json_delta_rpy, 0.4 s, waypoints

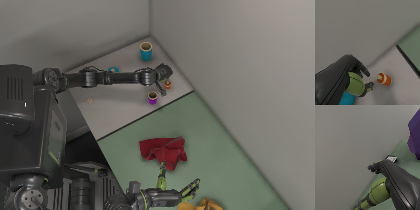R 510 -177 1245, 52 79 -33, 83 -56 -5, 96, tips 15 -12 123, 21 106 124, 4 106 125, -13 107 122, -28 104 102. L 550 444 886, 5 32 -94, -83 -52 -22, 7, tips 15 -31 124, 16 -63 125, 7 -44 75, -10 -40 67, -22 -39 60. Base. Camera 397 -431 2118, 7 50 -86, 100 -10 2

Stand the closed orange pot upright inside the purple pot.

{"right": {"position": {"x": 0.0, "y": 0.1, "z": 0.1}, "rotation": {"roll": 0.1, "pitch": 0.0, "yaw": 0.0}}, "left": {"position": {"x": -4.7, "y": 1.6, "z": -3.8}, "rotation": {"roll": -20.0, "pitch": -12.0, "yaw": 11.9}, "thumb": {"thumb_x": 0.2, "thumb_y": 0.2, "thumb_z": 0.8}, "index": {"index_x": -0.4, "index_y": -0.4, "index_z": 0.4}, "middle": {"middle_x": 0.0, "middle_y": 0.1, "middle_z": 0.0}, "ring": {"ring_x": -0.1, "ring_y": -0.7, "ring_z": -0.5}, "little": {"little_x": 0.2, "little_y": -0.1, "little_z": 0.0}}, "base": {"forward": 0.0, "left": -0.1, "turn_left": 0.0}}
